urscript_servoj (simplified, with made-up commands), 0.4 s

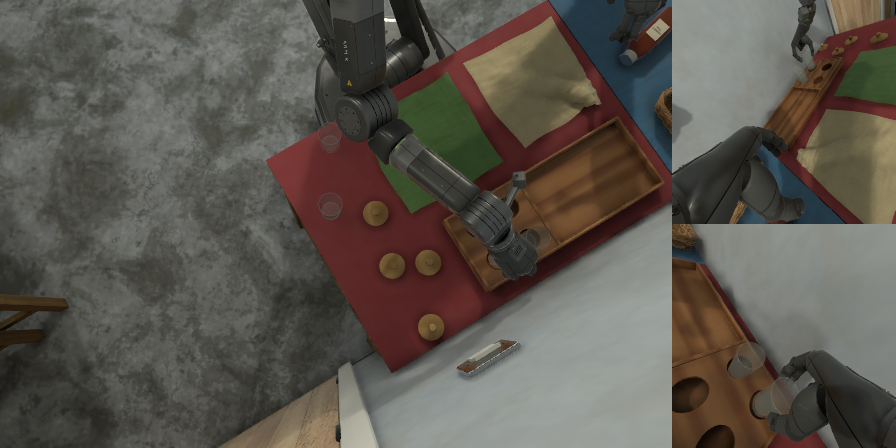R joints 35 23 -11 74 33 -69 -11, 593 -294 881, 0 0 -100, 97 25 0, 43, tips 15 18 124, 24 75 125, 6 76 125, -10 43 55, -22 41 51. L joints 22 48 -25 130 52 -79 12, 375 184 977, 0 0 -100, -79 61 0, 68, tips 15 -6 124, 24 -88 125, 6 -88 125, -10 -40 67, -21 -39 60. Torso joints 372. Base. Camera 454 -646 2057, -12 11 -99, 66 75 0
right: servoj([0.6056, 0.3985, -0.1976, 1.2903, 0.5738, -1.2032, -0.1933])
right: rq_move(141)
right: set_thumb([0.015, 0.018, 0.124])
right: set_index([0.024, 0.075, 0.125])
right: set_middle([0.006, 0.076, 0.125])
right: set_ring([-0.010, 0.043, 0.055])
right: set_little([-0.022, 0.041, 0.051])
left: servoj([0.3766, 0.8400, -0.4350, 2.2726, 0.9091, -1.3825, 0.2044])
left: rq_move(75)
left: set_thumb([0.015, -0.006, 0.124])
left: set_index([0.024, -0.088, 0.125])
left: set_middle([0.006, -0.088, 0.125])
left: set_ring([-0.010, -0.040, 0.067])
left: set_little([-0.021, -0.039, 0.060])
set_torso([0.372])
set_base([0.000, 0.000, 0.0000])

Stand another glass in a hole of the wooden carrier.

right: servoj([0.5872, 0.3844, -0.2030, 1.2344, 0.5707, -1.1343, -0.2186])
right: rq_move(180)
right: set_thumb([0.017, 0.038, 0.120])
right: set_index([0.023, 0.066, 0.124])
right: set_middle([0.006, 0.067, 0.123])
right: set_ring([-0.010, 0.044, 0.055])
right: set_little([-0.021, 0.041, 0.051])
left: rq_move(74)
left: set_thumb([0.015, -0.005, 0.124])
left: set_index([0.024, -0.089, 0.125])
left: set_ring([-0.010, -0.040, 0.066])
set_base([0.000, 0.000, 0.0001])
